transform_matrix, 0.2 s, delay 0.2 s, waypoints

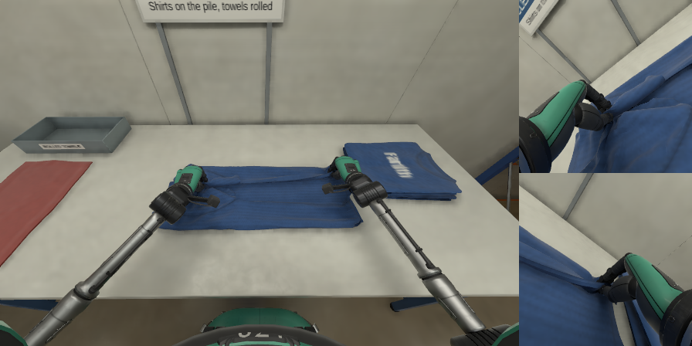R 592 -278 827, 51 0 -86, 86 0 51, 0, tips 14 38 125, 25 48 125, 7 51 126, -10 43 56, -22 42 51. L 529 202 837, 45 0 -89, -89 0 -45, 0, tips 15 -37 124, 24 -52 126, 7 -51 126, -10 -43 56, -22 -42 51. Base. Head 0 43. Camera 116 0 1342, 67 0 -74, 0 -100 0
right matrix: 0.006 0.862 0.507 0.592 1.000 -0.005 -0.004 -0.278 -0.001 0.507 -0.862 0.827; gripper: 0.000; thumb: 0.014 0.038 0.125; index: 0.025 0.048 0.125; middle: 0.007 0.051 0.126; ring: -0.010 0.043 0.056; little: -0.022 0.042 0.051
left matrix: -0.003 -0.894 0.448 0.529 -1.000 0.005 0.001 0.202 -0.003 -0.448 -0.894 0.837; gripper: 0.000; thumb: 0.015 -0.037 0.124; index: 0.024 -0.052 0.126; middle: 0.007 -0.051 0.126; ring: -0.010 -0.043 0.056; little: -0.022 -0.042 0.051
base: 0.000 0.000 0.000
head: 0.001 0.752

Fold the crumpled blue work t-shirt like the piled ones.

right matrix: 0.006 0.980 0.201 0.596 1.000 -0.004 -0.009 -0.277 -0.008 0.201 -0.980 0.830; thumb: 0.021 0.083 0.098; index: 0.015 0.026 0.113; middle: 0.004 0.031 0.112; ring: -0.010 0.041 0.056
left matrix: 0.001 -0.982 0.190 0.532 -1.000 -0.001 0.003 0.201 -0.002 -0.190 -0.982 0.838; thumb: 0.022 -0.082 0.098; index: 0.017 -0.028 0.114; middle: 0.004 -0.031 0.112; ring: -0.011 -0.044 0.055; little: -0.021 -0.042 0.051
base: 0.001 0.000 0.000
head: -0.001 0.751
